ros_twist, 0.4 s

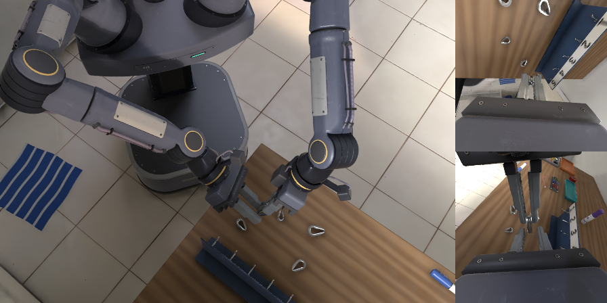R 632 70 107, 66 51 -55, 75 -55 38, 26. L 635 96 137, 7 -49 -87, 75 -55 37, 9. Camera 887 -70 1105, -38 11 -92, 29 96 -1

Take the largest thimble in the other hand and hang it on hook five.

right_twist: {linear: {x: 0.000, y: 0.000, z: 0.000}, angular: {x: 0.00, y: 0.00, z: 0.00}}
right_gripper: {position: 0.000}
left_twist: {linear: {x: -0.002, y: -0.001, z: -0.002}, angular: {x: 0.00, y: 0.00, z: 0.00}}
left_gripper: {position: 0.026}
